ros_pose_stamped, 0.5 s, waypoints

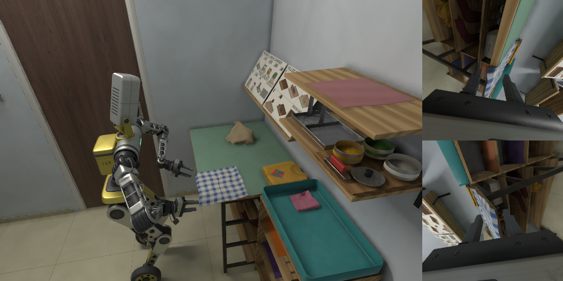R 369 -229 786, 92 20 -33, -34 0 -94, 45. L 372 70 786, 89 -31 -33, 34 0 94, 47. Base. Camera 338 -1209 1826, 12 84 -53, 98 -17 -5
right_pose: {position: {x: 0.3692, y: -0.2291, z: 0.7858}, orientation: {x: -0.615, y: 0.537, z: -0.346, w: 0.463}}
right_gripper: {position: 0.0452}
left_pose: {position: {x: 0.3721, y: 0.0702, z: 0.7860}, orientation: {x: 0.636, y: 0.509, z: 0.308, w: 0.492}}
left_gripper: {position: 0.0468}
base: {forward: 0.0000, left: 0.0000, turn_left: 0.000}

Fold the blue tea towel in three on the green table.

right_pose: {position: {x: 0.3862, y: -0.2230, z: 0.7834}, orientation: {x: -0.615, y: 0.537, z: -0.345, w: 0.462}}
left_pose: {position: {x: 0.3892, y: 0.0659, z: 0.7817}, orientation: {x: 0.637, y: 0.509, z: 0.307, w: 0.491}}
base: {forward: 0.0002, left: 0.0000, turn_left: 0.000}
